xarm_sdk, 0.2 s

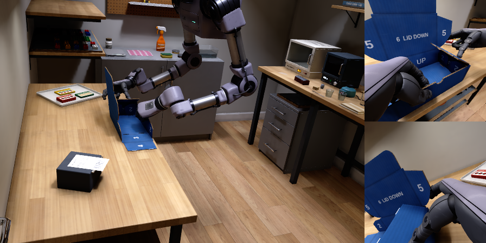R 371 -108 913, 19 88 -43, 98 -17 9, 96, tips 15 -14 121, 26 106 124, 5 106 125, -11 40 66, -27 38 59. L 273 46 874, -9 -55 -83, -98 18 -2, 0, tips 16 -40 124, 21 -53 125, 5 -50 124, -12 -43 55, -28 -40 51. Base. Camera 652 1407 1485, -36 -84 -40, -93 34 11
right.set_servo_cartesian([371.2, -108.5, 912.7, 167.6, -64.1, 91.5])
right.set_gripper_position(850)
right.move_thumb(15.5, -14.2, 121.1)
right.move_index(25.9, 105.7, 124.4)
right.move_middle(5.0, 106.1, 125.3)
right.move_ring(-11.3, 40.2, 66.2)
right.move_little(-27.0, 37.6, 59.2)
left.set_servo_cartesian([272.8, 46.3, 873.8, -178.9, -33.9, -101.3])
left.set_gripper_position(0)
left.move_thumb(16.2, -39.8, 123.8)
left.move_index(20.9, -52.8, 124.9)
left.move_middle(5.0, -50.3, 123.5)
left.move_ring(-11.8, -43.1, 55.3)
left.move_little(-27.7, -40.1, 51.1)
base.move(0.0, 0.0, 0.0)

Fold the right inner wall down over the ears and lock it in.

right.set_servo_cartesian([372.1, -100.8, 907.1, 164.1, -65.5, 88.7])
right.move_thumb(15.2, -15.3, 120.4)
right.move_index(26.3, 105.3, 124.7)
right.move_middle(5.0, 106.3, 125.3)
right.move_ring(-11.4, 40.2, 66.3)
right.move_little(-27.1, 37.6, 60.0)
left.set_servo_cartesian([272.3, 46.2, 867.9, -178.9, -33.6, -101.1])
left.move_thumb(18.4, -66.1, 111.1)
left.move_index(20.0, -37.9, 118.2)
left.move_middle(5.0, -42.6, 119.2)
left.move_ring(-11.6, -42.3, 55.9)
left.move_little(-27.5, -39.9, 51.1)
